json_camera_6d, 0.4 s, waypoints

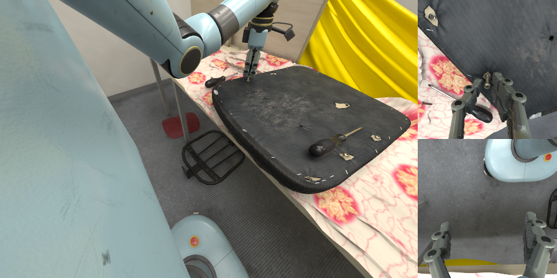R 253 379 159, 0 62 78, -55 -65 52, 104. L 158 -257 542, 0 62 78, -29 75 -59, 17. Camera 1104, 0 -62 -78
{"right": {"position": [0.253, 0.379, 0.159], "rotation": [-0.833, 0.435, -0.342, -0.554, -0.651, 0.519], "gripper": 0.104}, "left": {"position": [0.158, -0.257, 0.542], "rotation": [0.956, 0.231, -0.181, -0.294, 0.749, -0.594], "gripper": 0.017}}

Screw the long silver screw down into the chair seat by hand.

{"right": {"position": [0.253, 0.379, 0.159], "rotation": [-0.833, 0.435, -0.342, -0.554, -0.651, 0.519], "gripper": 0.104}, "left": {"position": [0.158, -0.257, 0.543], "rotation": [0.970, -0.195, 0.147, 0.244, 0.759, -0.604], "gripper": 0.008}}
